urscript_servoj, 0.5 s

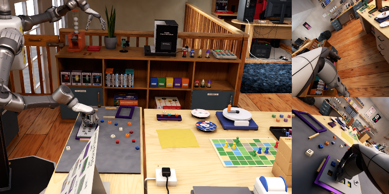R joints -21 64 -23 126 -5 -61 80, 423 -482 32, 12 -12 -99, 91 -39 16, 1, tips 18 39 122, 19 63 123, 7 48 68, -11 47 61. L joints 74 65 -44 124 69 -97 70, 618 213 439, 0 0 -100, -100 0 0, 104, tips 9 10 133, 25 -112 135, 6 -113 135, -11 -113 131. Torso joints 768. Base. Camera 143 -1939 804, 35 86 -37, 93 -37 4
servoj([-0.3589, 1.1221, -0.3934, 2.2034, -0.0871, -1.0561, 1.3970]) # right
rq_move(254) # right
set_thumb([0.018, 0.039, 0.122]) # right
set_index([0.019, 0.063, 0.123]) # right
set_middle([0.007, 0.048, 0.068]) # right
set_ring([-0.011, 0.047, 0.061]) # right
servoj([1.2980, 1.1322, -0.7666, 2.1668, 1.2106, -1.6868, 1.2169]) # left
rq_move(0) # left
set_thumb([0.009, 0.010, 0.133]) # left
set_index([0.025, -0.112, 0.135]) # left
set_middle([0.006, -0.113, 0.135]) # left
set_ring([-0.011, -0.113, 0.131]) # left
set_torso([0.768])
set_base([0.000, 0.000, 0.0000])

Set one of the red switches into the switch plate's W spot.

servoj([-0.3589, 1.2076, -0.3442, 2.1846, 0.1847, -0.9387, 1.3842]) # right
rq_move(255) # right
set_thumb([0.018, 0.045, 0.120]) # right
set_index([0.020, 0.058, 0.122]) # right
set_middle([0.007, 0.048, 0.070]) # right
set_ring([-0.011, 0.046, 0.062]) # right
servoj([1.2990, 1.1310, -0.7672, 2.1654, 1.2105, -1.6873, 1.2166]) # left
set_base([0.000, 0.000, 0.0003])
